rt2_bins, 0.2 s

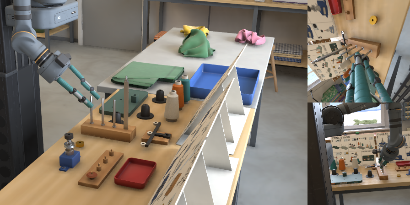R 460 -368 113, 72 16 -68, -47 -60 -64, 35. Base. Camera 1075 -1656 682, -27 89 -37, 95 30 3

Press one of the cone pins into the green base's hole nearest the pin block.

0 133 129 120 128 128 128 186 128 128 128
